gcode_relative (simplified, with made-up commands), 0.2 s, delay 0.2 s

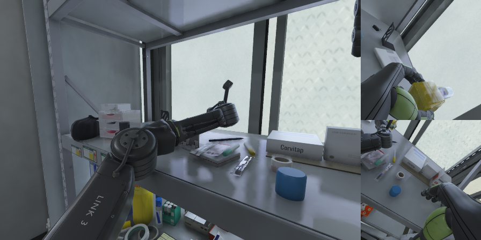R 296 11 1551, 0 0 -100, 100 0 0, 96, tips 15 -12 123, 21 106 124, 4 106 125, -13 107 122, -28 104 102. L 768 341 1423, 98 -6 -18, -6 -100 0, 50, tips 15 -12 124, 24 -77 126, 6 -76 125, -10 -43 56, -22 -41 51. Camera 96 59 1496, 78 61 -14, 62 -79 0

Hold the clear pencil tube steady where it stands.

T2 G91 G1 X0.3 Y0.2 Z0.1 A0.2 B-0.3 C0.0 S34.8
